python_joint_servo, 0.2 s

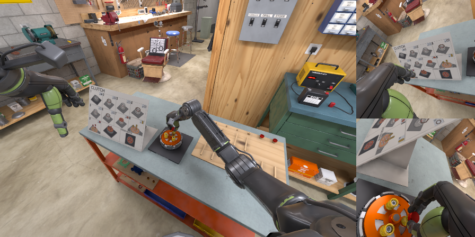R joints 42 12 -26 77 33 -74 -7, 608 -105 116, 0 0 -100, 86 51 0, 13, tips 14 34 123, 24 59 126, 6 64 126, -10 43 56, -22 42 51. L joints 103 53 -66 122 81 -101 65, 424 194 426, 0 -1 -100, -100 0 0, 96, tips 15 12 123, 21 -106 124, 4 -106 125, -13 -107 122, -28 -104 102. Torso joints 462. Base. Camera 105 -17 657, 72 -17 -67, -22 -97 0
right.servo_j([0.741, 0.212, -0.459, 1.347, 0.568, -1.295, -0.121])
right.gripper.move(0.013)
right.move_thumb(0.014, 0.034, 0.123)
right.move_index(0.024, 0.059, 0.126)
right.move_middle(0.006, 0.064, 0.126)
right.move_ring(-0.010, 0.043, 0.056)
right.move_little(-0.022, 0.042, 0.051)
left.servo_j([1.801, 0.923, -1.146, 2.129, 1.407, -1.770, 1.139])
left.gripper.move(0.096)
left.move_thumb(0.015, 0.012, 0.123)
left.move_index(0.021, -0.106, 0.124)
left.move_middle(0.004, -0.106, 0.125)
left.move_ring(-0.013, -0.107, 0.122)
left.move_little(-0.028, -0.104, 0.102)
torso.move(0.462)
base.move(0.000, 0.000, 0.000)

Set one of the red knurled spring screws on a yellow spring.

right.servo_j([0.688, 0.127, -0.469, 1.426, 0.171, -1.387, 0.386])
right.gripper.move(0.000)
right.move_thumb(0.016, 0.050, 0.118)
right.move_index(0.022, 0.049, 0.122)
right.move_middle(0.006, 0.053, 0.121)
